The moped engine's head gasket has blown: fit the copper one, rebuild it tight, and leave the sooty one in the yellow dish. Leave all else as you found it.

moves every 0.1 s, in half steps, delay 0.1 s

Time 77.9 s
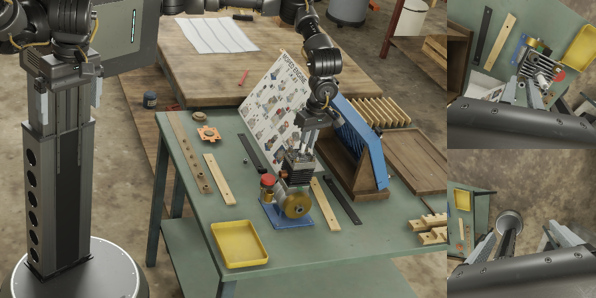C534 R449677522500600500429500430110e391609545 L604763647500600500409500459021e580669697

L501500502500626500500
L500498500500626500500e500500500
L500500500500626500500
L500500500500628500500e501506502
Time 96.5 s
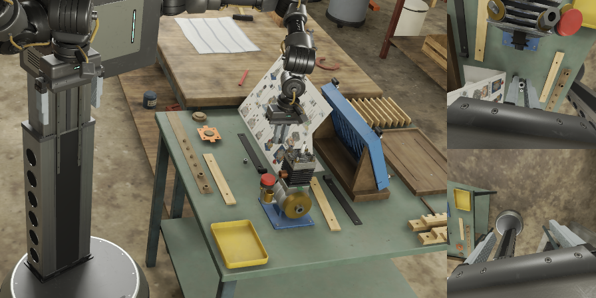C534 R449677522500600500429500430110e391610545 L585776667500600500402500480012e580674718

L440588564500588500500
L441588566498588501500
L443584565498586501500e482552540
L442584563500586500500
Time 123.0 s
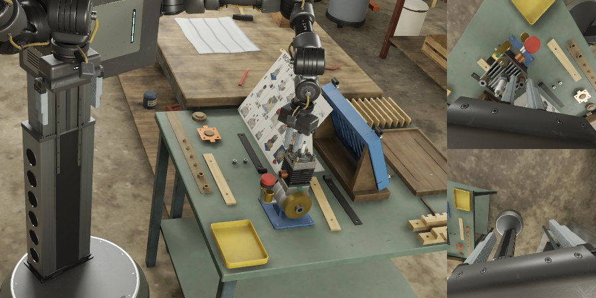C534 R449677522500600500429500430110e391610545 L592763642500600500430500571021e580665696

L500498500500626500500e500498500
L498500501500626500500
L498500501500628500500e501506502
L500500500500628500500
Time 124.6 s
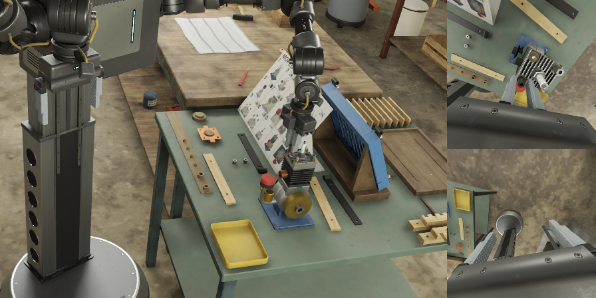C534 R449677522500600500429500430110e391610545 L592763642500600500542500409020e579662694

hold
hold
hold
L500500500500492500500
L500498500500452500500
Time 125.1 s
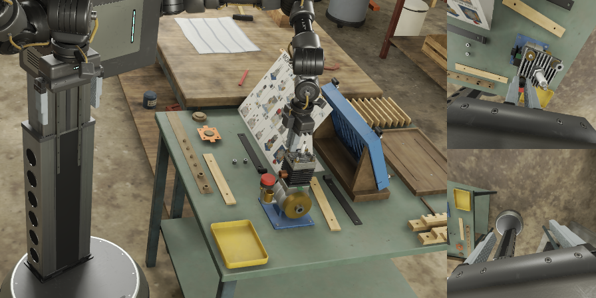C534 R449677522500600500429500430110e391610545 L592763642500600500540500408012e579662694

L500498500500406500500
L500498500500380500500
L500498500500374500500
L500498500500374500500
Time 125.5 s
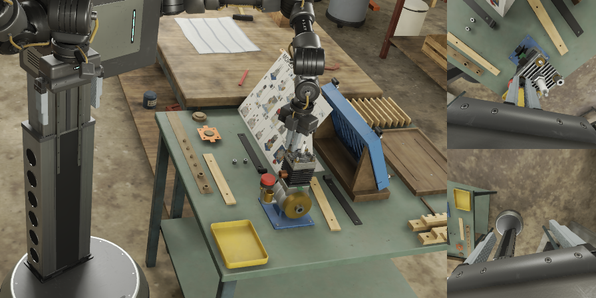C534 R449677522500600500429500430110e391610545 L592763642500600500586500449012e580666696

L500498500500374500500
L500498500500374500500e502514504
L500498500500374500500
L500496500500372500500
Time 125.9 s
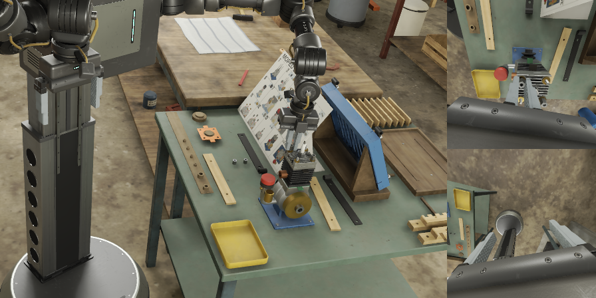C534 R449677522500600500429500430110e391610545 L592763642500600500597500523012e580669697

L500496500500374500500
L500496500500374500500e499494498
L500496500500374500500
L500496500500374500500e499496498
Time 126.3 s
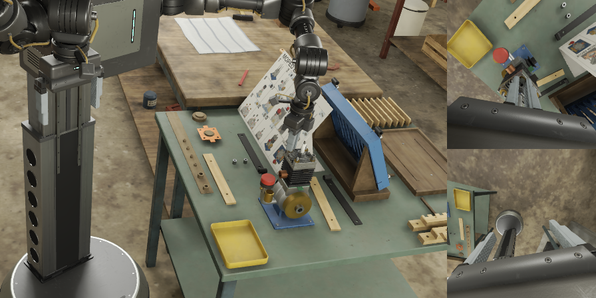C534 R449677522500600500429500430110e391610545 L592763642500600500545500589012e581671698

L500496500500374500500e499494498
L500496500500372500500
L500496500500374500500e500500500
L500494500500374500500e499492498
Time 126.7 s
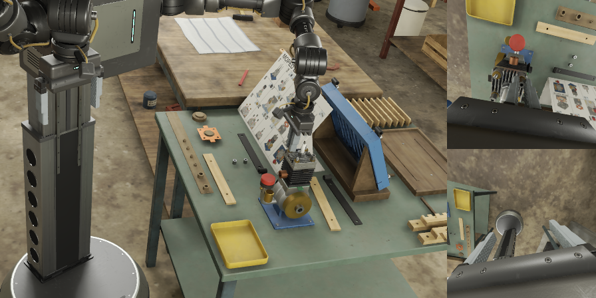C534 R449677522500600500429500430110e391610545 L592763642500600500450500587012e581671698

L500494500500374500500
L500494500500374500500e499496498
L500494500500374500500e499494498
L500494500500374500500
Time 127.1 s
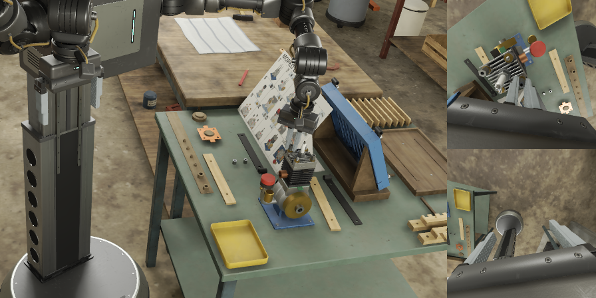C534 R449677522500600500429500430110e391610545 L592763642500600500404500528012e581671698

L500494500500374500500e500500500
L498500501500374500500e500496500
L500500500500382500500
L500500500501422502500
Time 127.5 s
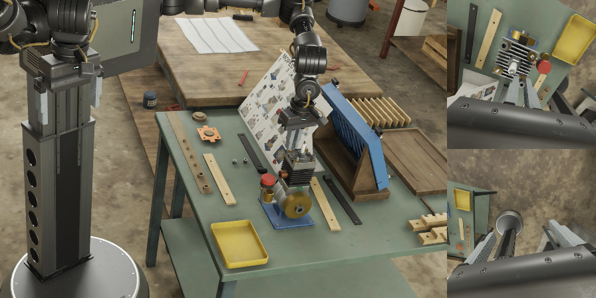C534 R449677522500600500429500430110e391610545 L592762642501600500423500437012e581670698

L500500500501466502500
hold
hold
L498490501499504498500
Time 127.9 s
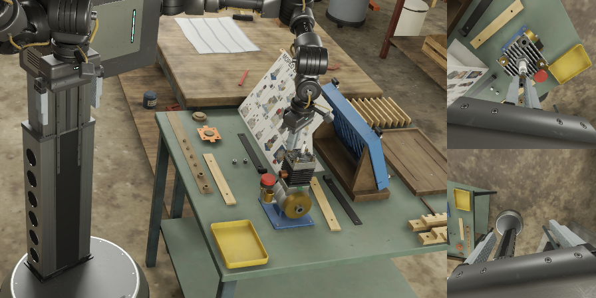C534 R449677522500600500429500430110e391610545 L592762642500600500441500420012e581671698

L499476503500508500500
L498452505500522500500e495452507
L493434513500536500500e492438515
L480434535500550500500e491446540
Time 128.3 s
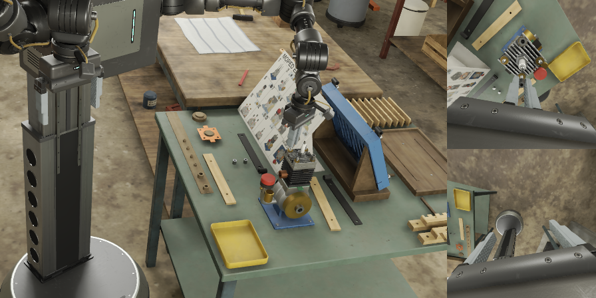C534 R449677522500600500429500430110e391610545 L592758643500600500435500424012e580668699

L468454561501558502500e493472566
L459484583501562502500e493494589
L458512593500562500500e492508594
L458546589500560500500e492524581
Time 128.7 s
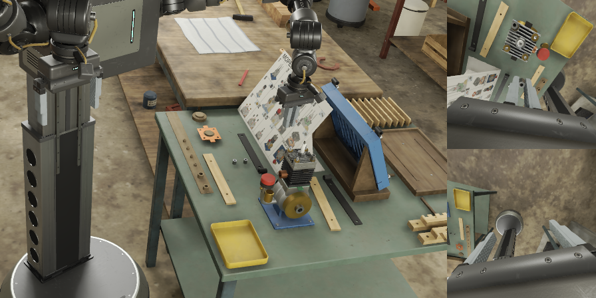C534 R448677521500600500429500430110e391610545 L586748653500600500411500454012e579660710

L461566578501562502500
L464584570501562502500
L467590564500562500500
L467594564500562500500
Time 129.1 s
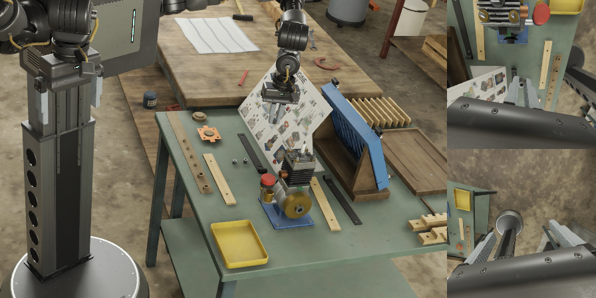C534 R449677522500600500429500430110e391610545 L578760670500600500400500495012e577667725

L466596566500562500500
Re498500501 L466596566500562500500e483564551
L468596566499562498500e481564550
L468594566499562498500e479556547
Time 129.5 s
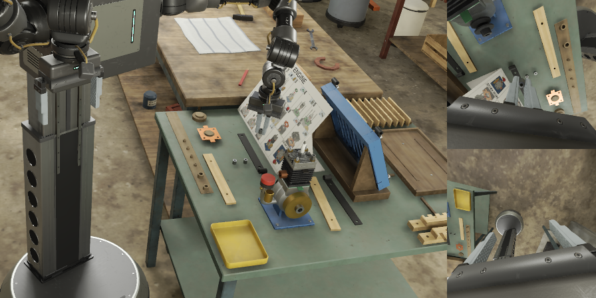C534 R449677522500600500429500430110e391610545 L572779683500600500407499537012e575678734

L469592563498562501500e479546542
L467594564498564501500e480542535
L468594561500562500500e483542524
L473594552499560498500e485548514
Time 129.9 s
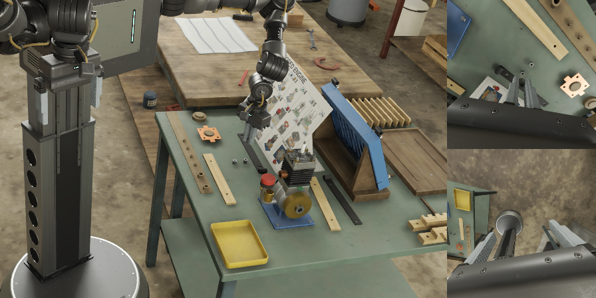C534 R449677522500600500429500430110e391610545 L565798696499600500431500573012e571689742

L479592542500556500500e491548500
L488578524498542501500e499540485
L494560510498528501500
L498536501499514498500
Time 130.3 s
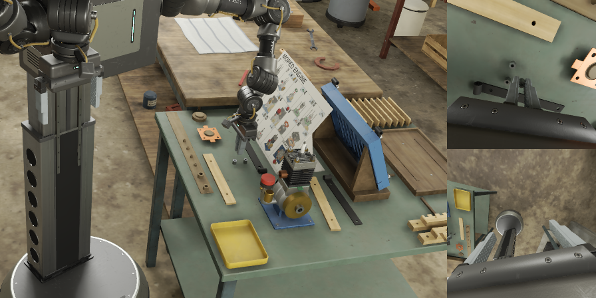C534 R449677522500600500429500430110e391610545 L561817704499600500462499593012e570698742

L498518501
L499506498
hold
hold
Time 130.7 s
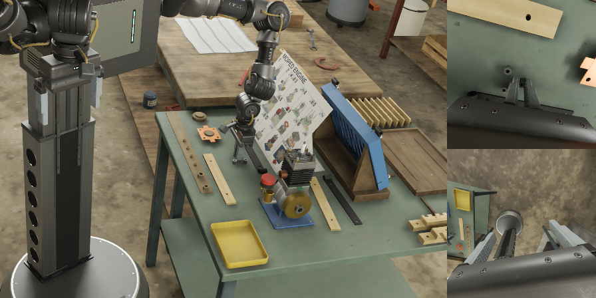C534 R448677522500600500429500430110e391610545 L561822705500600500468500595012e570701740

hold
L500502500501500502514
hold
hold
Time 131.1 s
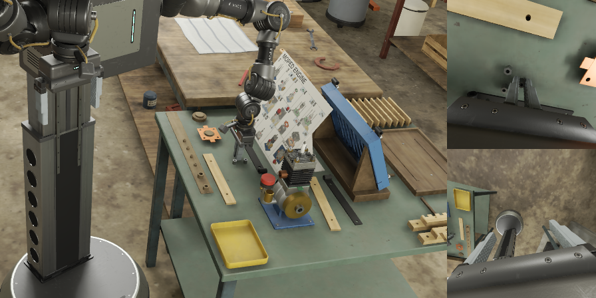C534 R449677522500600500429500430110e391610545 L561822705500600500468500595016e570701740

hold
hold
hold
L500482500
L501462497500502500500
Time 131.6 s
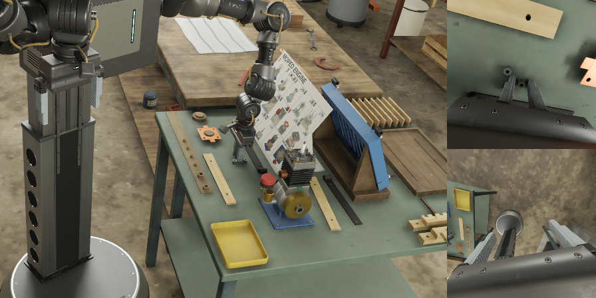C534 R449677522500600500429500430110e391610545 L561822705500600500468499595026e570700740

L506436490500510500500
L512416480500520500500
L526408462500536500500
L537408445500550500495
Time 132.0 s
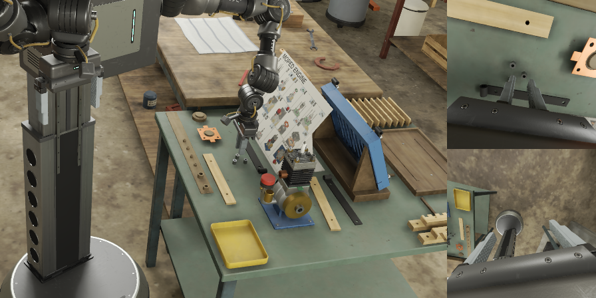C534 R449677522500600500429500430110e391610545 L562811703500600500475500597026e570695744

L546410432500562500500
L547414429500566500500e523464457
L548414426500568500500
L551414427500568500500
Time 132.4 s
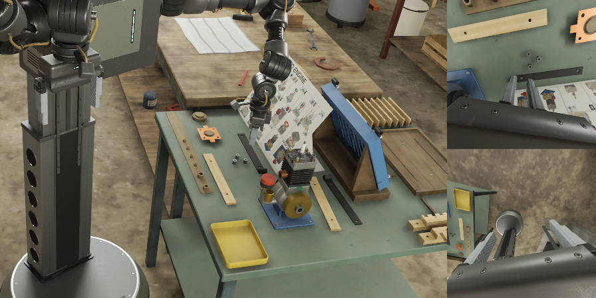C534 R449677522500600500429500430110e391610545 L570793691500600500513500599021e572688741

L551414427502568499500
L549416428502566499500
L550418425500566500500
L550422423501566502500e518452430
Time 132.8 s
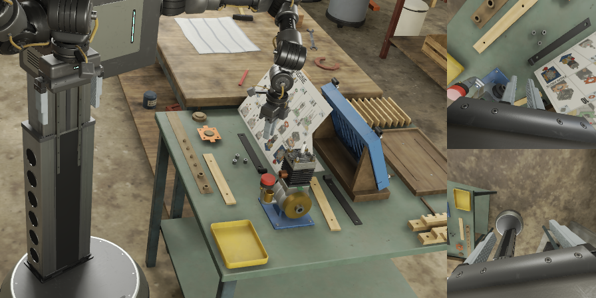C534 R449677522500600500429500430110e391610545 L580775676500600500557500582021e577680730

L553428419501566502500e516444418
L556430416500568500500e512442413
L558434415499568498500e507450411
L558434415499568498500e502456411
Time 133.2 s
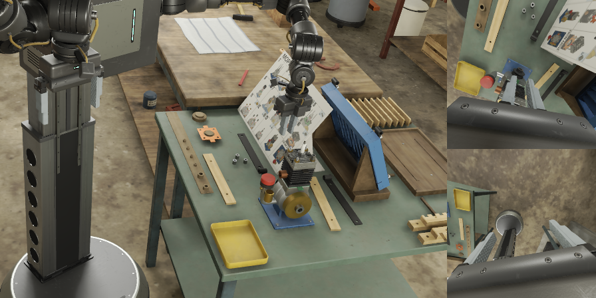C534 R449677522500600500429500430110e390610545 L591760660499600500588501548021e580670715

L558436415500566500500e497456405
L557442417500564500500e491458399
L551464427499558498500
L540492442499548498500
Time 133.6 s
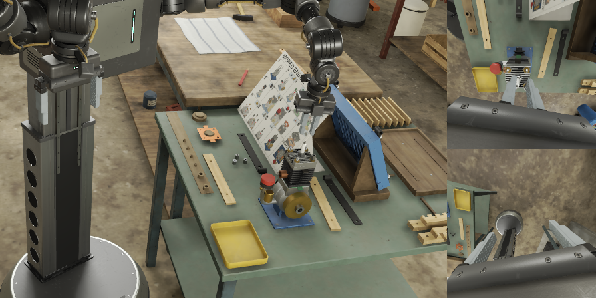C534 R449677522500600500429500430110e391610545 L602748643499600500600501504021e579661696

L524538463501530497500
L513574482500514500500
L505586497500504500500
L503572501
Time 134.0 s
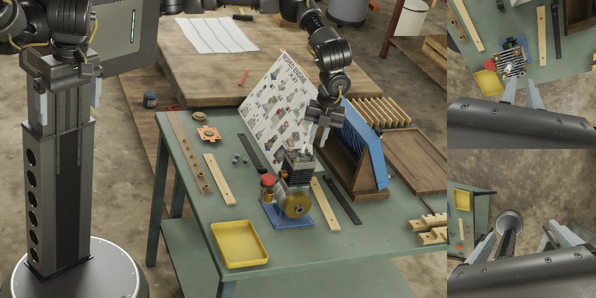C534 R448677521500600500429500430110e391610545 L608753634500600501598500480021e578663684

L498546501
L498524501499500498479
hold
L498502501
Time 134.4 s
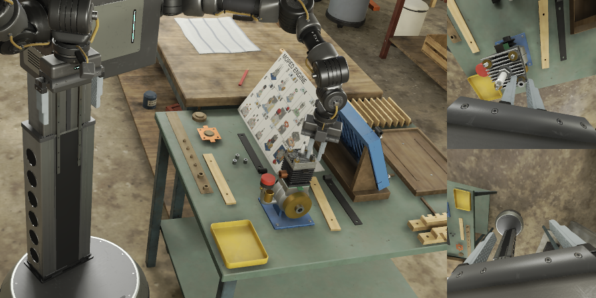C534 R449677522500600500429500430110e391610545 L608763634500600500598500480021e579670682

hold
hold
hold
hold
hold
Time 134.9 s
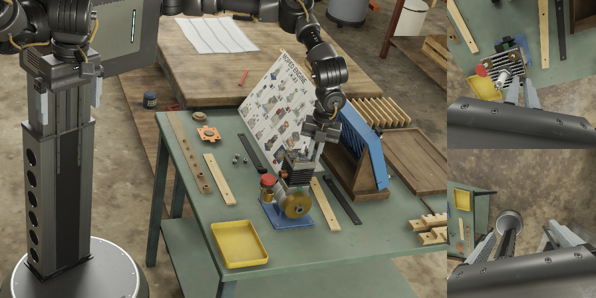C534 R449677522500600500429500430110e391610545 L608764634500600500598500480012e579670683

L500500500500452500500
L500500500500402500500
L500500500500372500500
L500500500500372500500e502518504
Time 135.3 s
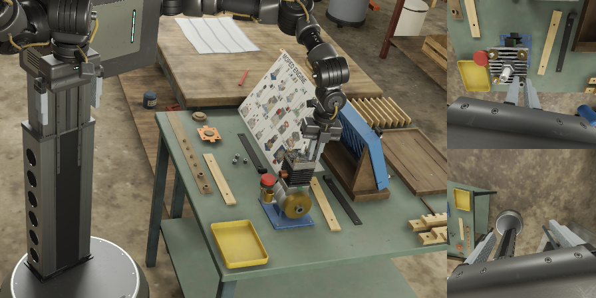C534 R449677522500600500429500430110e391610545 L608764634500600500598500521012e579672683

L500500500500372500500e501512502
L500500500500372500500e499502498
L500500500500372500500e499498498
L500500500500372500500e501498502
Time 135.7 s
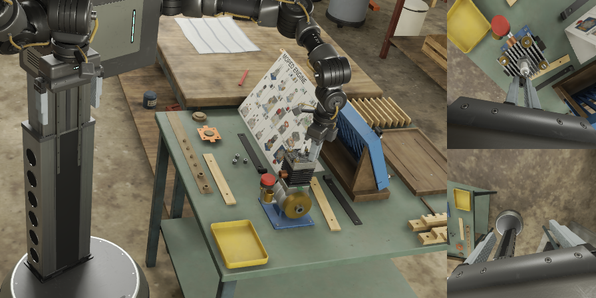C534 R449677522500600500429500430110e391610545 L608764634500600500545500589012e579674684

L500500500500372500500e501500502
L500500500500372500500e501502502
L500500500500372500500e501498502
L500500500500370500500e501500502
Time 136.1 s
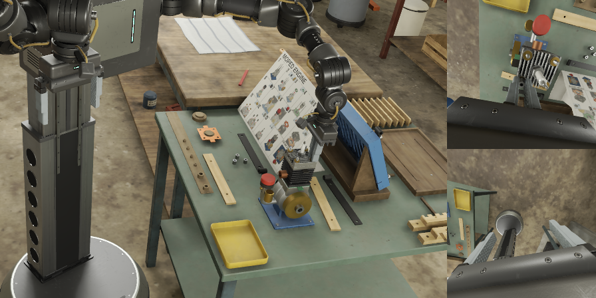C534 R449677522500600500429500430110e391610545 L608764634500600500460500592012e579674684

L500500500500370500500e502500504
L500500500500372500500e501500502
L500500500500372500500e501502502
L500500500500372500500e501498502
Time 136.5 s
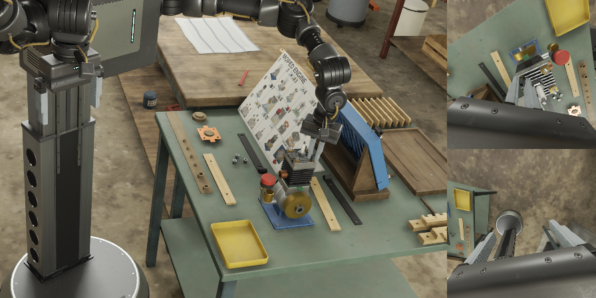C534 R449677522500600500429500430110e391610545 L608764634500600500403500526012e579674684

L500500500500374500500
L500500500500372500500e501498502
L500500500500372500500e500496500
L500500500500370500500e499496498
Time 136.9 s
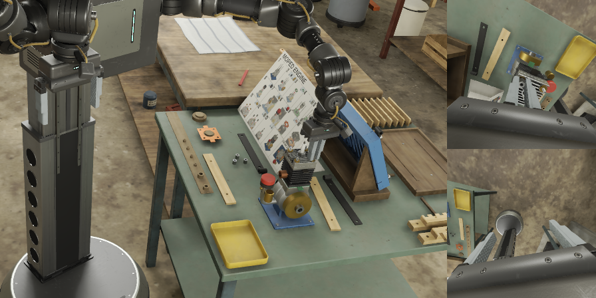C534 R449677522500600500429500430110e391610545 L608763634500600500418500443012e579675684

L500500500500370500500
L500500500500378500510
L500500500500420500509
hold
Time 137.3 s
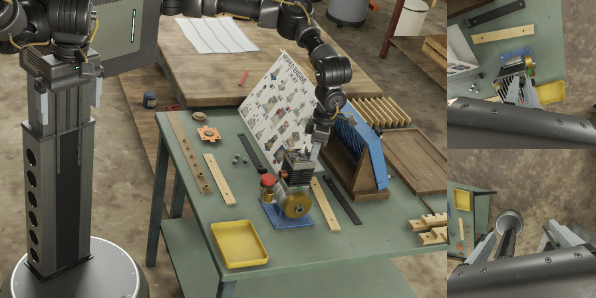C534 R449677522500600500429500430110e391610545 L608763634500600500489500401012e579676684

L500500500500494500500
L500500500500508500500
L500500500500550500500e498486496
L500500500500594500500
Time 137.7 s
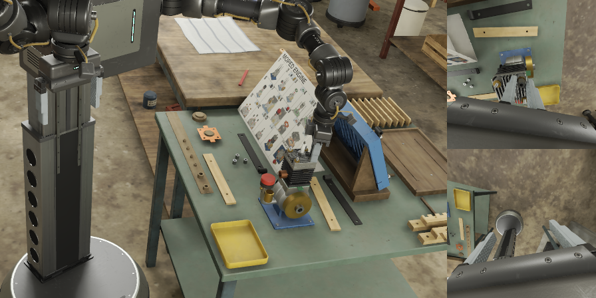C534 R449677522500600500429500430110e391610545 L608764634500600500491500400021e579677684

L499498498500620500500
L498498501500626500500
L498500501500628500500e497476495
L500500500500626500500
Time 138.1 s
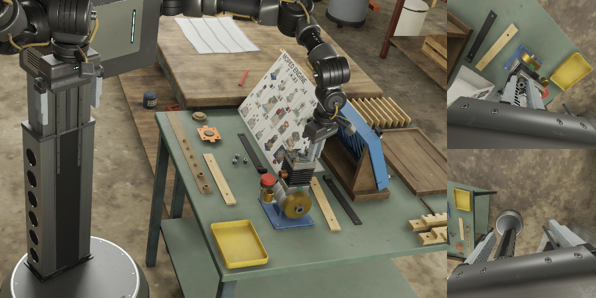C534 R449677522500600500429500430110e391610545 L608764634500600500422500438021e579673684

L500500500500626500500
L500500500500624500500
L500500500500626500500e499496498
L500498500500626500500
